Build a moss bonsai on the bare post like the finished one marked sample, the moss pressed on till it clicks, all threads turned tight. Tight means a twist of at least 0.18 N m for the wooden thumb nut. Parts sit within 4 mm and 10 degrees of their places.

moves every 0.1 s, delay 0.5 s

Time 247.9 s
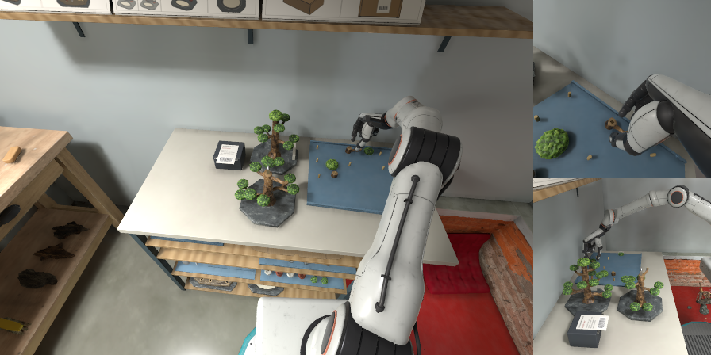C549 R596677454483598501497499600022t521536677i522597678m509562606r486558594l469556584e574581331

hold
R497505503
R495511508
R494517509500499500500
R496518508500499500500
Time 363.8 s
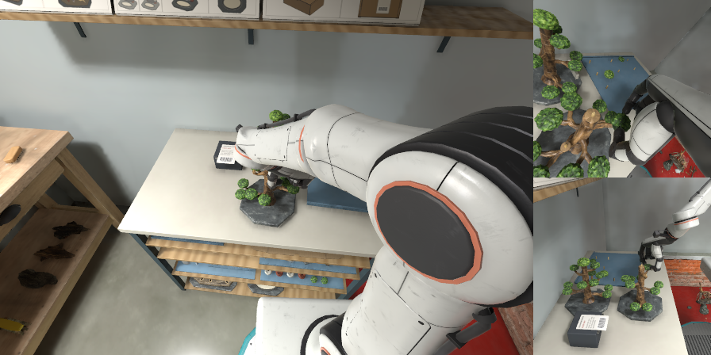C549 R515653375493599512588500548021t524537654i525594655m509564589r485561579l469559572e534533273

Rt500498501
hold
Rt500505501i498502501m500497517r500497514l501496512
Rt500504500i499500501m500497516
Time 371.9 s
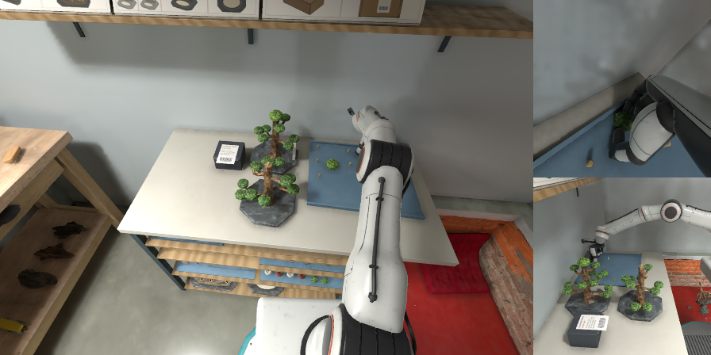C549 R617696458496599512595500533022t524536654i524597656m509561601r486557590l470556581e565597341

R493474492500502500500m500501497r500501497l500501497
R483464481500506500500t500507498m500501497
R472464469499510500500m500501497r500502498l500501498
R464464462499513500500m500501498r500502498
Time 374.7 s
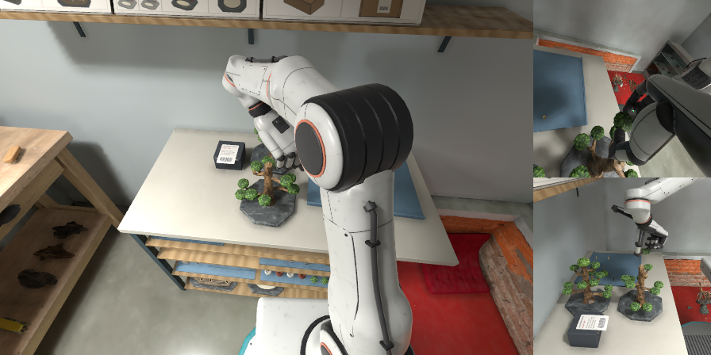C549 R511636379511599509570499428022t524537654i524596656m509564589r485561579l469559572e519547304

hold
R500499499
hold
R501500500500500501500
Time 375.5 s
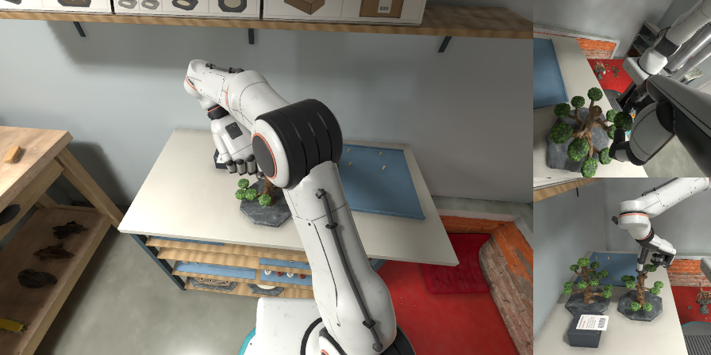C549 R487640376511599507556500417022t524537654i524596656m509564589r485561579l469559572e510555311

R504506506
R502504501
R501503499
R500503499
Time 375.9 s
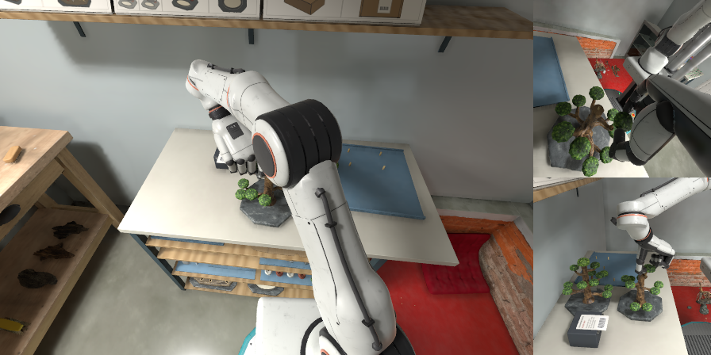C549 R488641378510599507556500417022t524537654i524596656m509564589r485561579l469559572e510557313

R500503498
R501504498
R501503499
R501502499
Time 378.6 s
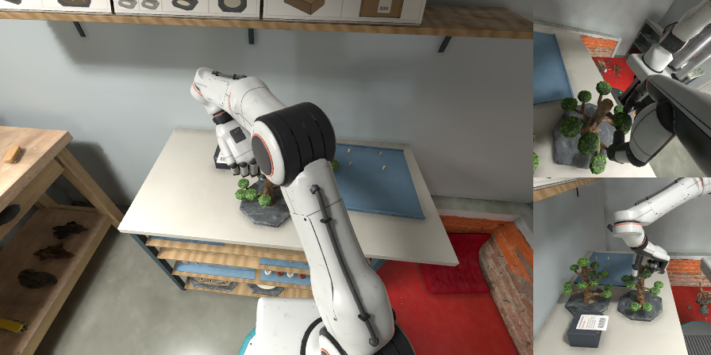C549 R489647381510599507556500417027t524534654i524599656m509564589r485561579l469559572e510559315

Rl501500502
Rm500500502r500500503l501500502
Rl500500502
Rt500507500i500495500r499502503l501499502
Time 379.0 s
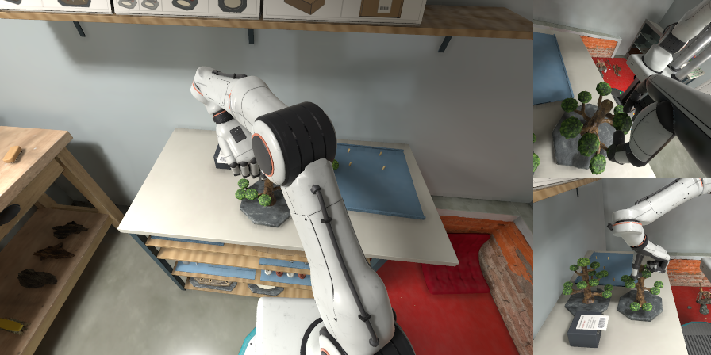C549 R489646381510599507556500417027t524533654i524600656m509563599r486558586l469556579e510558314

Ri501489500
hold
Rt500498500i500501500
Rt500503499i500498498m500500499r500500499l500500499
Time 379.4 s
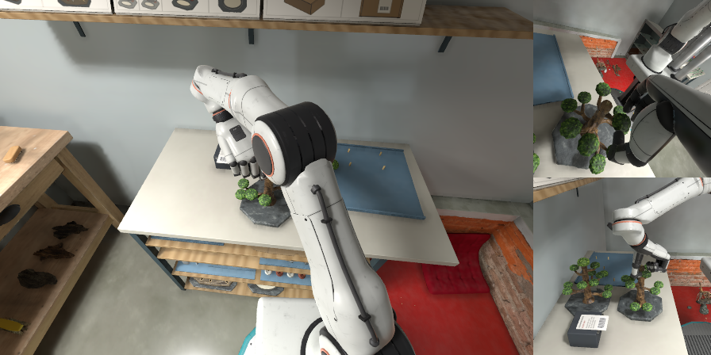C549 R489646381510599507556500417027t524533654i524600656m509562605r486556591l470556583e510558314

Rm500500497r500501497l500501498
Ri501496499l500501497
Rt501503499m500500497r500501497
R501501499t501504499i501495499m500500497r500500498l501500498
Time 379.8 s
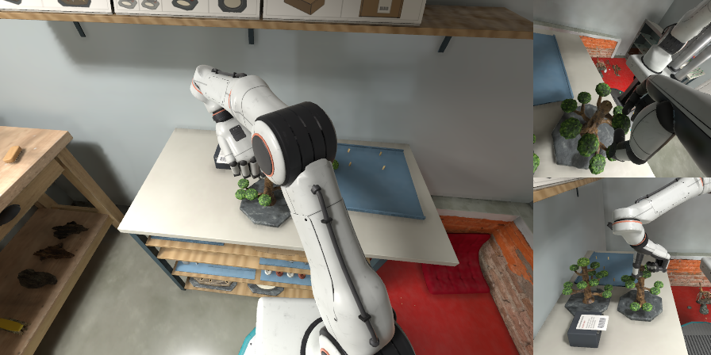C549 R489645381510599507556500417020t524537655i524595657m509562605r486557594l470555584e510558314

R501502499t501505499r500500498l501500498
R501504499t501506498i501494498m500500498r500500498
R501506499m500500498r500501498l500500498
R501507499t501507498i501493498m500500498r500501498
R501509499
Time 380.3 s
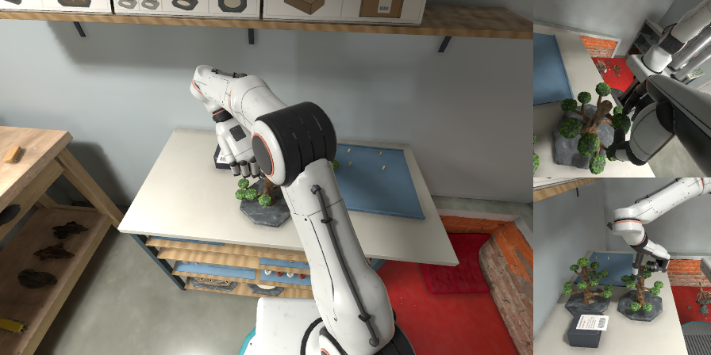C549 R489646381510599507556500417020t524538654i525595656m509562601r486558590l470556581e510558314

R501510499
R501511500t501508498i501492499m500500498r500501498l501501499
hold
R502511500t500507499i500493500
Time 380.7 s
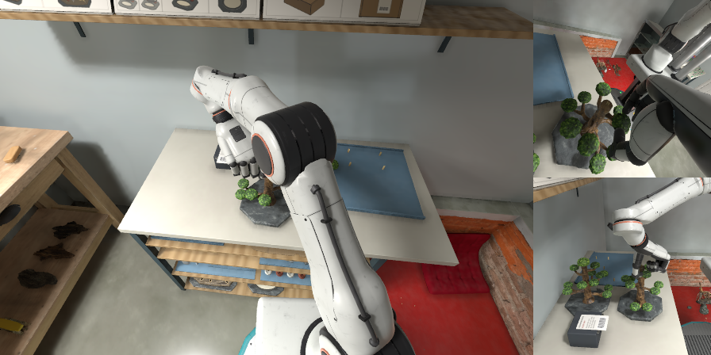C549 R489646381510599507556501417020t524537654i525595655m509562598r486558588l470557579e510559315

Rt500504500i500496501m500500501r499500500
Rm500500502r500499502l500499501
R501510500
Ri500496502m500500502l500499502
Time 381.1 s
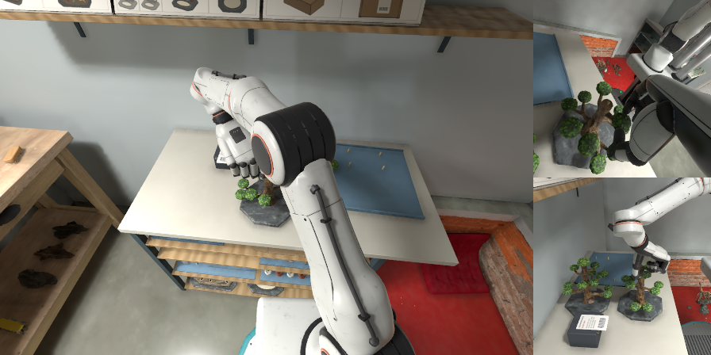C549 R488647381510599508556501417020t524537653i525594653m509562596r486559586l470557578e509559315

hold
R501509500t500502500i500498501
R501506500t501500500i500499500m500500499l500500499
R501505500t500499500i500501500
Rt500498500i500502500
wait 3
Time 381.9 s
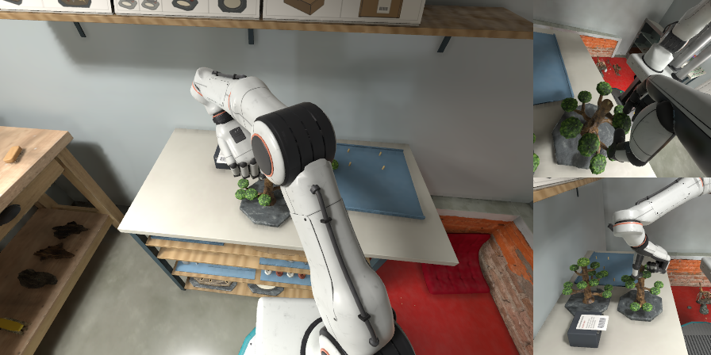C549 R489647381510599507556501417021t524536653i525594653m509562599r486558588l469556580e510559315

hold
Rt500503502i499503503m499500508r500499506l501499506
Rt500504501i499501502m500500506r500499505l501499505
Rt500504500m500500501r499500500l501500500
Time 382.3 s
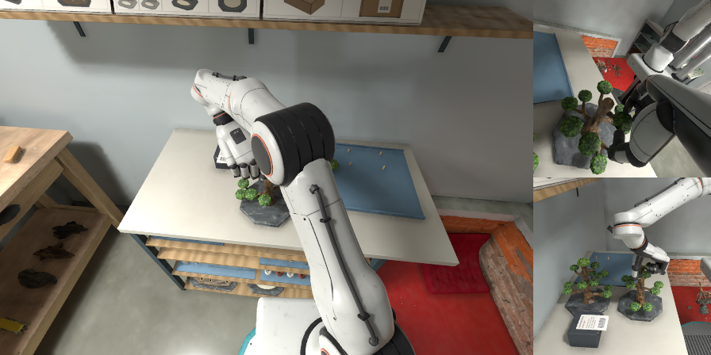C549 R489648381510599507556500417024t524534653i525597653m509562598r486558588l469556579e510559315

R501499498t500504499i500498500m500500495r500500496
Rr500500496
Rm500500496r500501496l501501497
Rm500500496l500501497
Rr500501497
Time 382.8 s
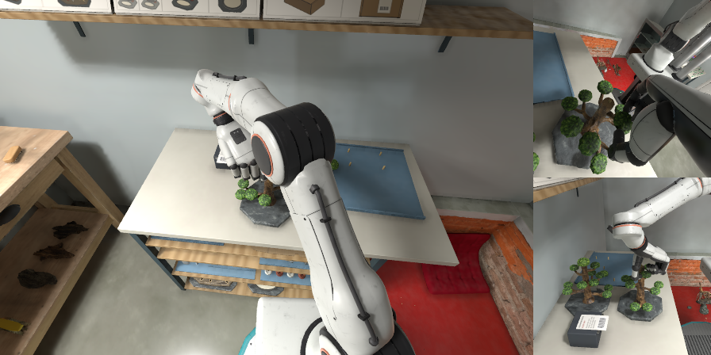C549 R489648381510599507556500417023t524536654i524599655m509562604r486557592l470555583e510559315

Rm500501497r499501497l500501498
R501498498
R501497498
R502496498
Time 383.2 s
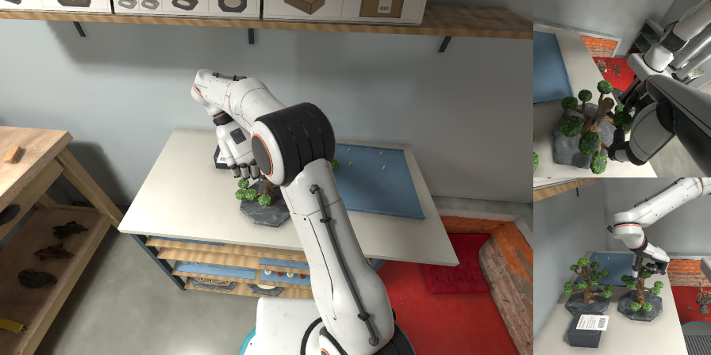C549 R489648381510599507556500417022t524536654i524598656m509562597r486558586l470557578e510559315

R502495498
R501494499r500501500
R501495499
R501496498t500504500i500499500
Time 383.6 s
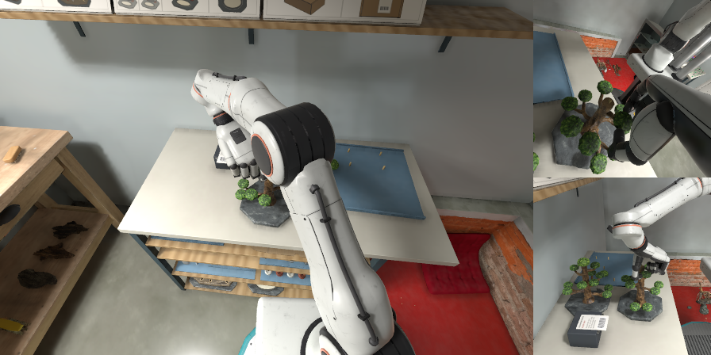C549 R489648381510599507556500417023t524536654i524598656m509563594r486559584l469558576e510559315

R501496498t500503500
R501497499i500499500
Rt500504499i500499500
hold
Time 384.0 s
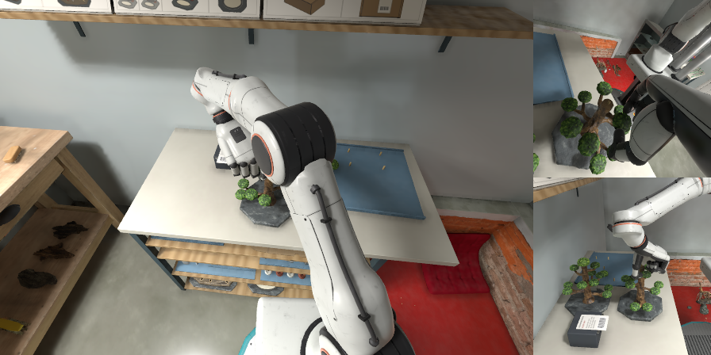C549 R489646381510599507556500417022t524537654i524597656m509563594r486559584l469558576e510559314

hold
hold
hold
hold
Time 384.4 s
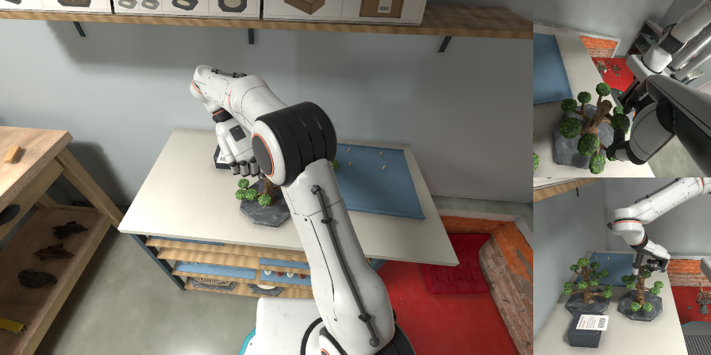C549 R489645381510599507556500417021t524538655i524596656m509563594r486559584l469558576e510559314

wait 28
R502497498
R502495498t500501501i500501502m500499502r500500501l501499501
R502491499t498497503i498505505m500499507r500499503l500499502
R504488500500499500500t501491506i498508507m500499510r500496506l501497505
R518484509500494500500t496491505i498508506m500500509r500496506l501497505
R535483520500488500500t497493504r500498505l501498504
R545483525500484500500l501500503
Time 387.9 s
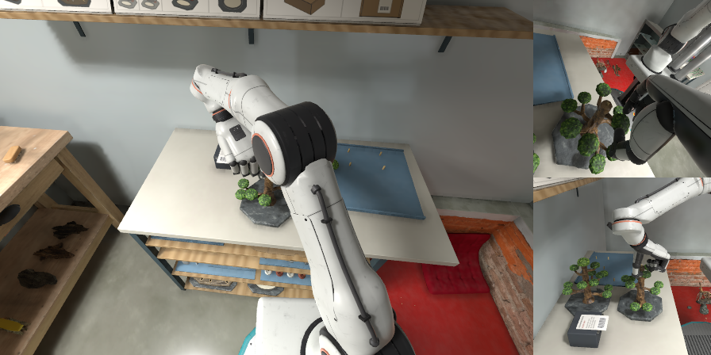C549 R489645381510599507556500417020t523538656i524596656m509563594r486559584l469558576e510558314

R547487526500482500500r500501502
R550491528501480499500r500501502
R553495530501480499500t502499500r500501502l500501501
R554504531501479499500r500501501l500501501
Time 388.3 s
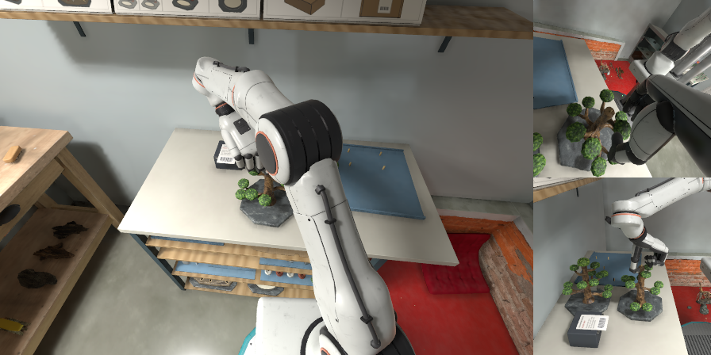C549 R496639385509599508564500423033t520529661i522605664m509562605r486555591l470554582e513556314

R553514530501479499500
R550525528502479499500
R547534527502478499500
R542542524502478499500
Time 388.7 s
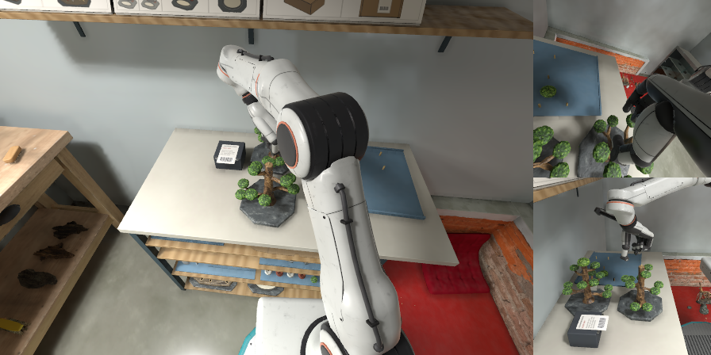C549 R518635399506599509583500445035t520528662i522605664m509562605r486556593l470555584e521553313

R538545521502479500500
R536547520502479500500
R536547520502479500500
R536547520503479500500
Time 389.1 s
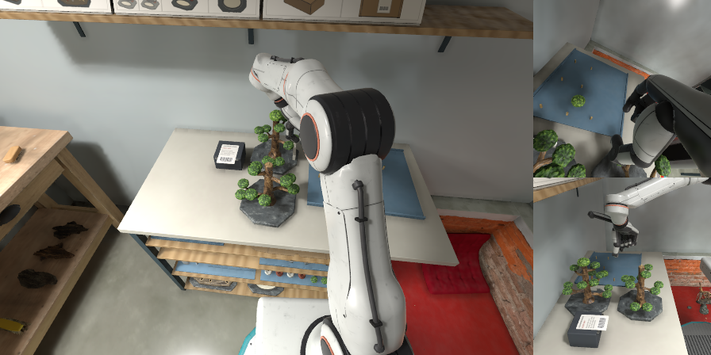C549 R539645412503599510597500475035t522527662i522605664m509562605r486557594l470555585e528552314

R534544519503480500500
R527535515502484500500
R519524510502489500500
R510512505
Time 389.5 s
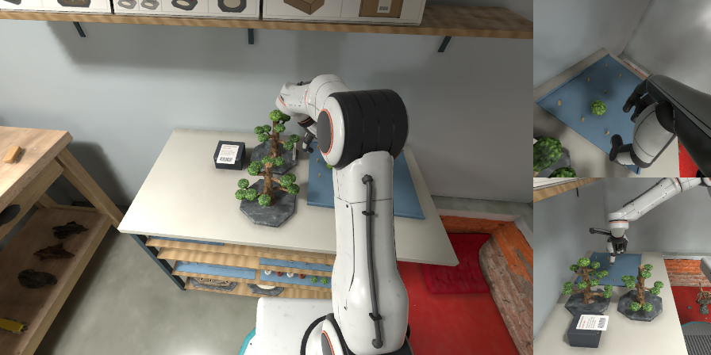C549 R555666423499599510600501507035t522527662i522605664m509562605r486557594l470555585e534555318

R503504501502499499500
hold
R499500498501500500500
hold
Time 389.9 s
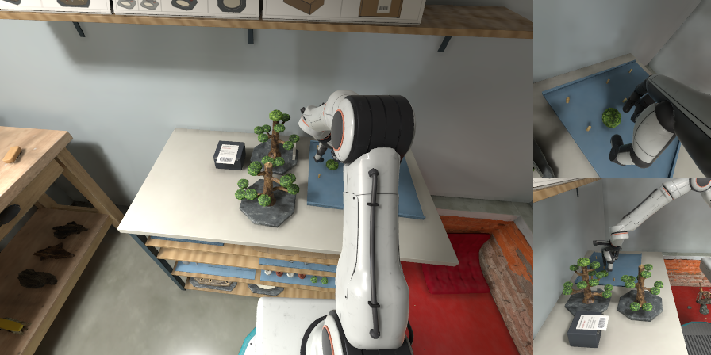C549 R566682430495599510595501531035t522527662i522605664m509562605r486557594l470555585e540559323

hold
hold
hold
R500499500
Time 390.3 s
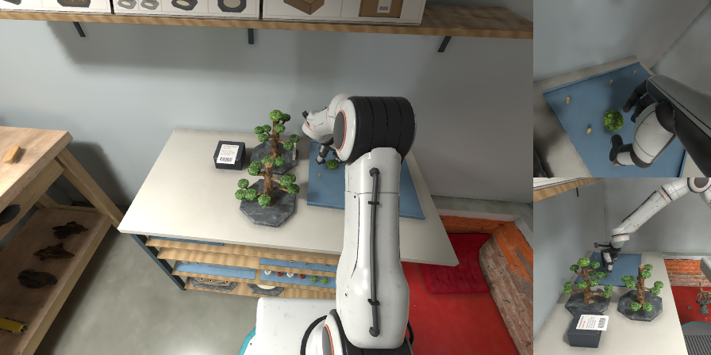C549 R567683430496599512595500533035t522527662i522605664m509562605r486557594l470555585e541560323

hold
hold
R500499499
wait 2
R503504502
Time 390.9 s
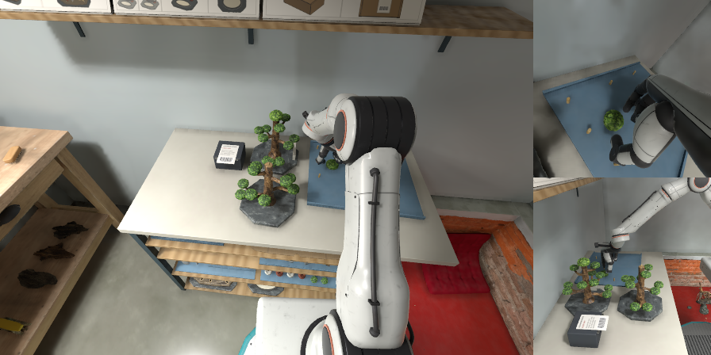C549 R567683431496599512595500532035t522527662i522605664m509562605r486557594l470555585e541560324

R506509505
R508515507
R508517506
R505516503
R502513501
R500508500
R500505499
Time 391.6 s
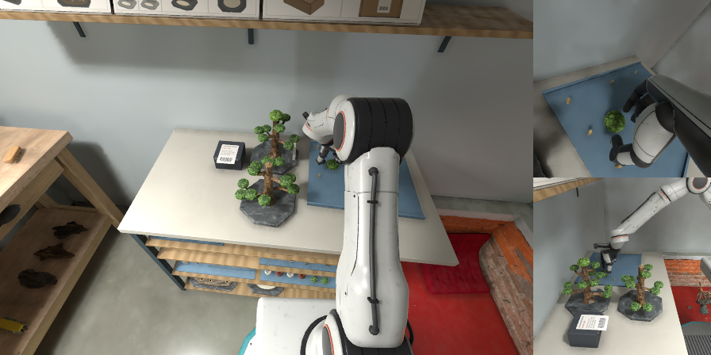C549 R568686432496599512595500532035t522527662i522605664m509562605r486557594l470555585e542563326

R500501499
R500500498
Rt500500501
hold
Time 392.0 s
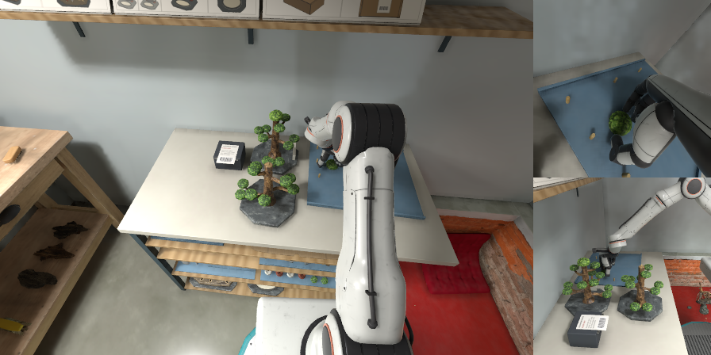C549 R570693434496599512595500532035t522527662i522605664m509562605r486557594l470555585e542567329

Rt500502496i501497495
R501502499t501505492i502495492
R501503499
R500502500t500501500i500500501
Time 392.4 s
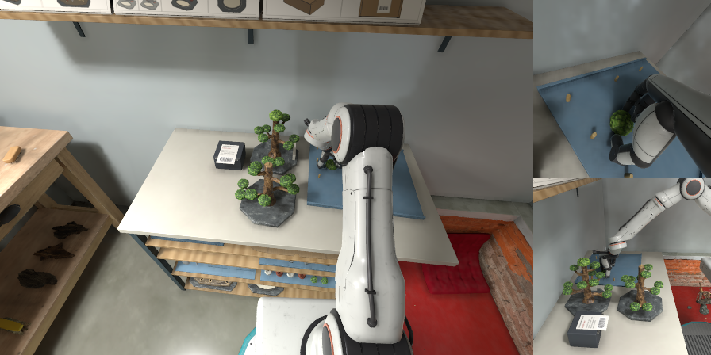C549 R570694434496599512595500532035t522528662i522605664m509562605r486557594l470555585e542567330

R500501499t499500504i500498502m500500498r500500498l500500498
R500501499t499501504i500496502m500499495r500500496l501500496
Rt500503501i501495498r500500496l501501496
Rt501504499m500500495r500500496l501501496
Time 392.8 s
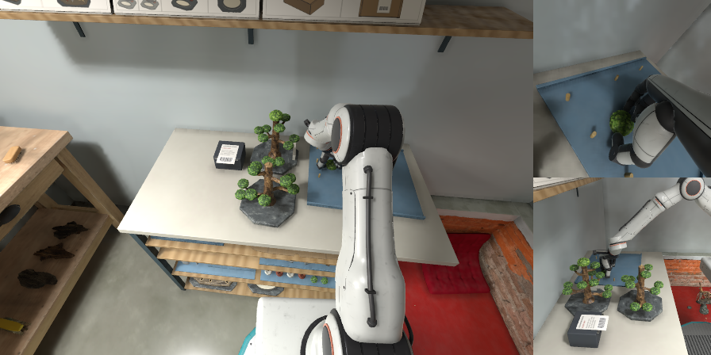C549 R570695434496599512595500532030t523531656i523602657m509562605r486557594l470555585e542567330

Rm500500495r500500496l501501496
Rr500500496
Rm500500496r500501496l500501497
R500499499t500505499i500495498m500500496r500501497l500501497
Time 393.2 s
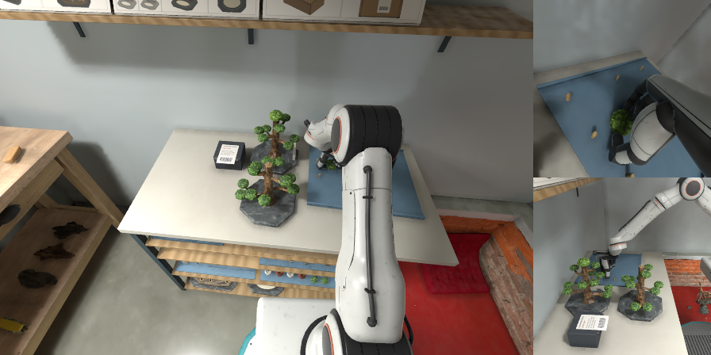C549 R570695434496599512595500532030t522530659i523602660m509561601r486557590l470556581e542568330

R498487496t501508499i501493498m500501496r499501497
R495473492500502500500t501508498m500501497r499501497l500501497
R487463482500507500500t501508497i501492497m500501497
R478463470500511500500m500501497r500502498l500501498
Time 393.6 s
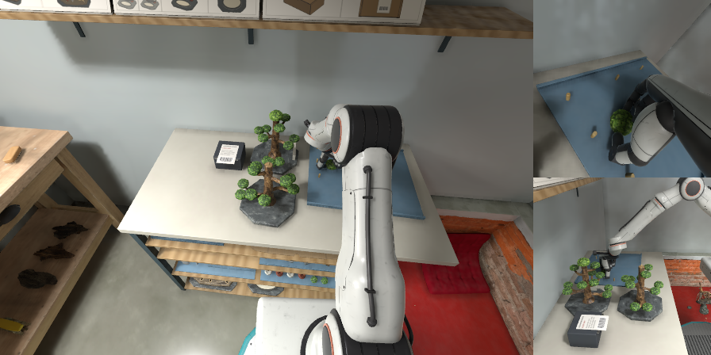C549 R570695434495599512595500532030t523530658i523602658m509561596r486557586l470557577e542568330

R474466465500513500500m500501498r500502498
R473467463499513500500t501508495i501493497l500501499
R472468463498513500500m500501499r500502498
R472469463498513500500
